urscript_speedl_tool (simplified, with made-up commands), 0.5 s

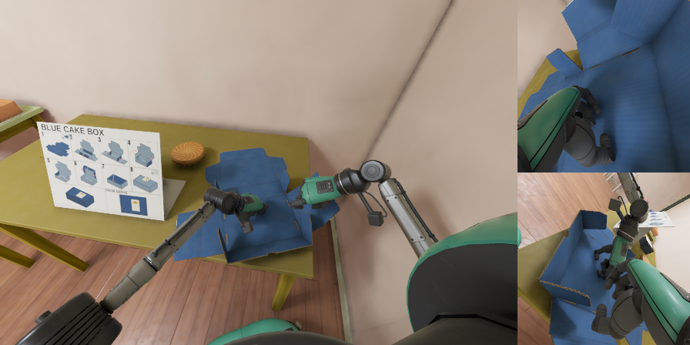R 153 481 334, -8 97 24, -100 -7 -4, 14, tips 16 25 107, 18 66 108, 7 44 69, -10 40 60, -21 40 54. L -8 596 358, 0 100 1, -77 0 -64, 19, tips 14 -23 104, 17 -71 105, 6 -44 73, -10 -41 65, -21 -39 59. Base. Head -18 42. Camera 592, 1 70 71, 100 -2 0

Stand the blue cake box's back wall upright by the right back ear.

right: speedl(in_tool([-0.218, 0.037, 0.022, 0.01, 0.00, 0.02]), a=5)
right: rq_move(220)
right: set_thumb([0.002, 0.004, -0.001])
right: set_index([0.000, 0.000, 0.000])
right: set_middle([-0.002, 0.000, 0.005])
right: set_ring([0.000, 0.000, 0.005])
right: set_little([0.000, -0.002, 0.005])
left: speedl(in_tool([0.000, 0.000, 0.000, 0.00, 0.00, 0.00]), a=5)
left: rq_move(196)
left: set_thumb([0.000, 0.000, 0.000])
left: set_index([0.000, 0.000, 0.000])
left: set_middle([0.000, 0.000, 0.000])
left: set_ring([0.000, 0.000, 0.000])
left: set_little([0.000, 0.000, 0.000])
set_base([0.000, 0.000, 0.000])
set_head([0.00, 0.00])
